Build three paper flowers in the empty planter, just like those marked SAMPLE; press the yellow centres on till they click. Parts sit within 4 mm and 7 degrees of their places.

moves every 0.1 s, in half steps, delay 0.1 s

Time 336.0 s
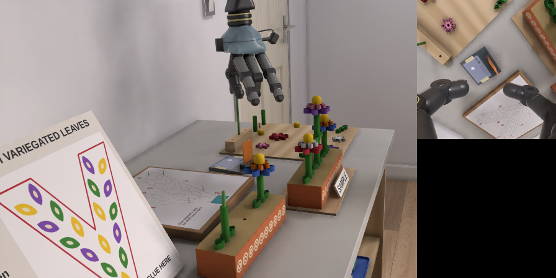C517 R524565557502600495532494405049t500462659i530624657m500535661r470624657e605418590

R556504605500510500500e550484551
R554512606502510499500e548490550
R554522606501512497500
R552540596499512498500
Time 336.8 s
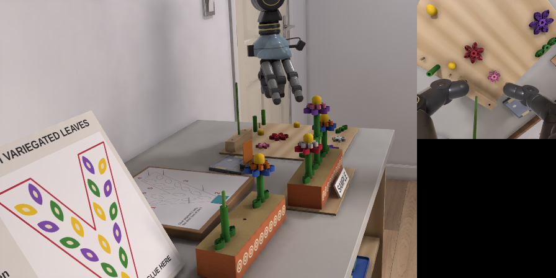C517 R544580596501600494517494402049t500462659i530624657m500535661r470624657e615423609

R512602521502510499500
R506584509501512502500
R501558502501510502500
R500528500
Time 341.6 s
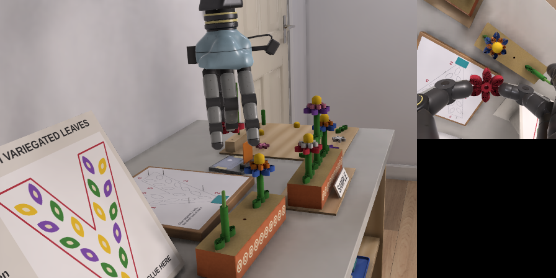C517 R506560466501600494506494400036t500468658i530600673m500528660r470600673e582433533

R468500390498502501500
R469510394
R474528405
R478544423
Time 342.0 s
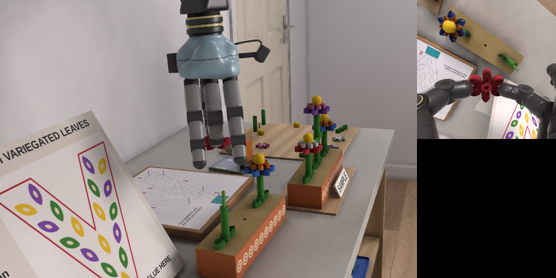C517 R499562444501600494505494400036t500468658i530600673m500528660r470600673e577445518

R486550454
R492544480
R499524496
hold
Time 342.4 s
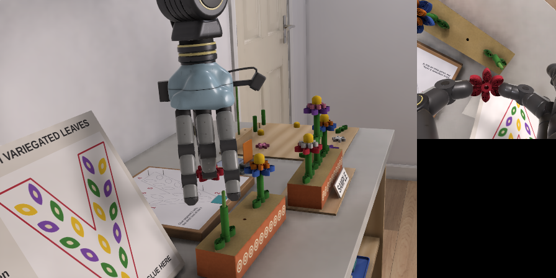C517 R497570437501600494505494400037t500468658i530600673m500528660r470600673e574454512

R501500502501500502500
hold
R502500499
R513502484
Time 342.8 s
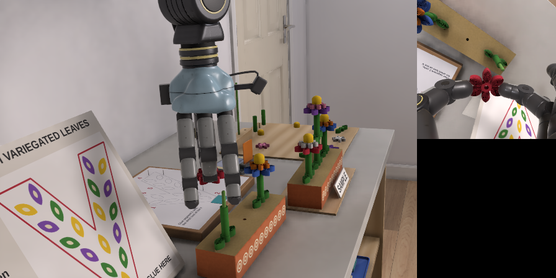C517 R497571437500600494506494400037t500468658i530600673m500528660r470600673e575453512

R523504472
R527506470
R520506479
R513506489
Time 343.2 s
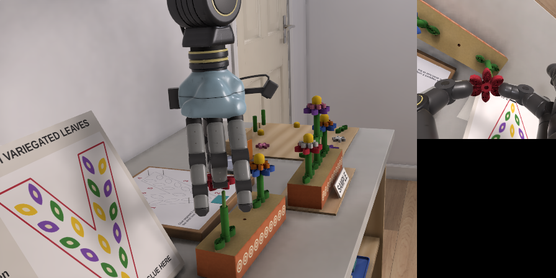C517 R502572432500600494506494400037t500468658i530600673m500528660r470600673e576453509

R507506491
R505504496
hold
hold
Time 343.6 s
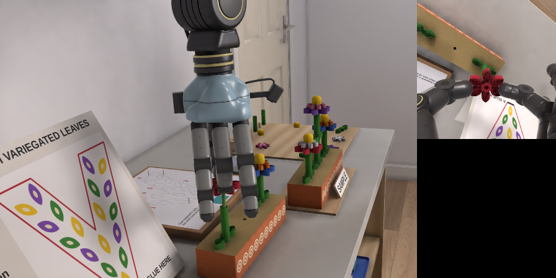C517 R503573431500600494505494400037t500468658i530600673m500528660r470600673e576453508

hold
R500500500
R500502500500502500500
R499504498
R501506497
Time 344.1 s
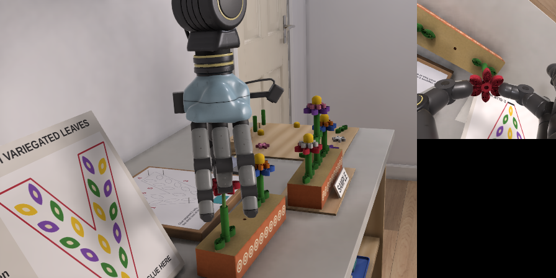C517 R503573431500600494505494400037t500468658i530600673m500528660r470600673e576453508

R500508500
R501510502
R501510502
R500510500
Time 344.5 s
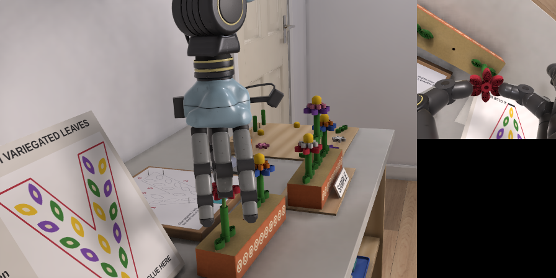C517 R503575431500600494505494400037t500468658i530600673m500528660r470600673e576454508

R500510500
R498510501
R501512502
R500512500
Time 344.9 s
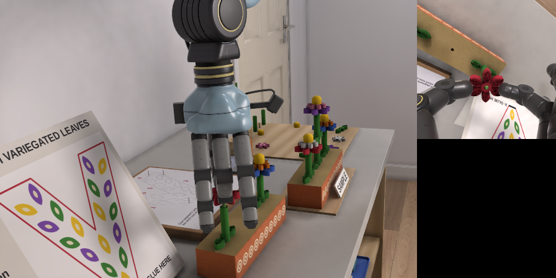C517 R502577431500600494505494400037t500468658i530600673m500528660r470600673e575456507

R500512500
R500510500
R501508502
R501504502
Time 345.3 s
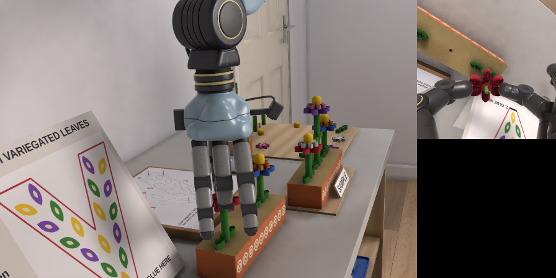C517 R502580431500600494505494400037t500468658i530600673m500528660r470600673e575457507

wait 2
R500500500t500503499i500500501m500496499
R500502500t500501500i500500501m500498500
Rt500499500i500499500m500501500
Ri500499500
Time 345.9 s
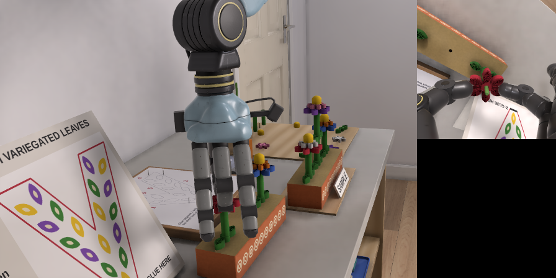C517 R502580431500600494505494400037t500468658i530601674m500528661r470600673e575457507

Rt500498500m500502500
R501496502t500498500
R501480502500498500500i500512493m500503500r500511494
R500456500500496500500i500518489r500518489
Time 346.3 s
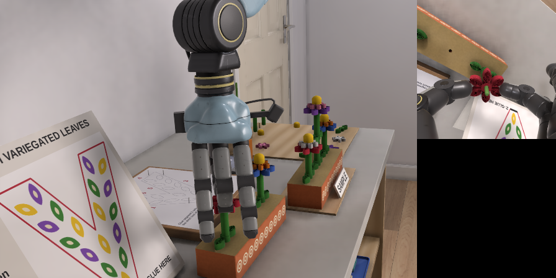C517 R502580431500600494505494400040t500466658i530600673m500530661r470600673e575457507

R501426502500496500500i500519488r500519488
R507404506500496500500i500514490r500513490
R516390519500494500500i500508493r500508493
R529390531499494498500i500505496r500505496
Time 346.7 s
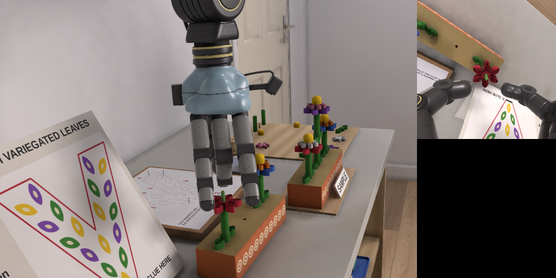C517 R503564432500600494508494400042t500466658i530620660m500532661r470620661e579446511

R543404550501494497500
R558424565501494497500i500502499e541414566
R571448577502494499500t500501500
R577470586499494498500
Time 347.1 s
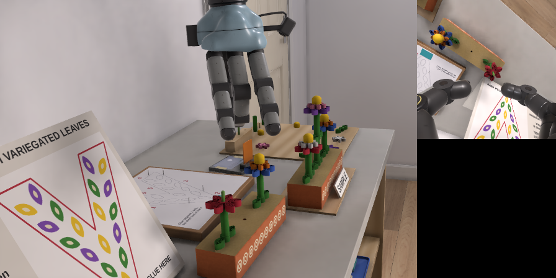C517 R513546442500600494513494401042t500466658i530625657m500532661r470625657e588427523

R582490588499494498500
R583502590501494497500r500500499
R582506590501494497500
R582508590501494497500r500501499
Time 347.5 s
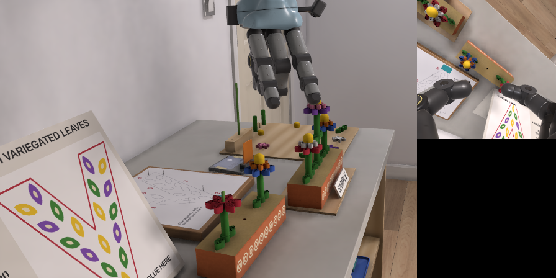C517 R529544460500600494517494402042t500466658i530625657m500532661r470623659e599413536

R581510591501494497500r500505496
R581508591501494497500r500505496
R577508592501494497500r500503497
R574508596499496498500
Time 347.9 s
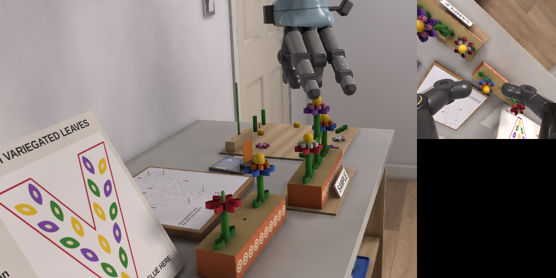C517 R546546478501600494521494402042t500466658i530624657m500532661r470625657e612403546

R568508598499496498500
R565508601501494497500r500503497
R560508603501494497500
R554508606501494497500
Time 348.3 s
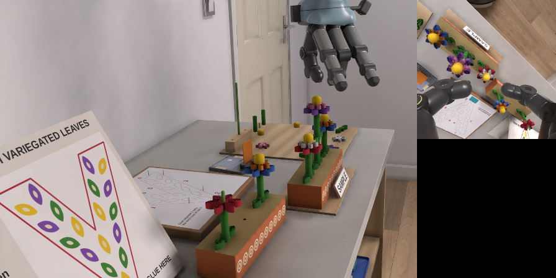C517 R560548499501600494525494403042t500466658i530624657m500532661r470622659e624396556

R549508610500494500500
R546508611500494500500
R540508613501494497500
R536508615501494497500
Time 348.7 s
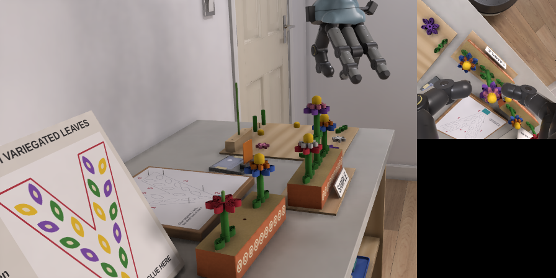C517 R570549521501600494530494405042t500466658i530624657m500532661r470623659e635392564

R533510616502494499500
R532508614502496499500
R531508612502496499500
R532510614502494499500
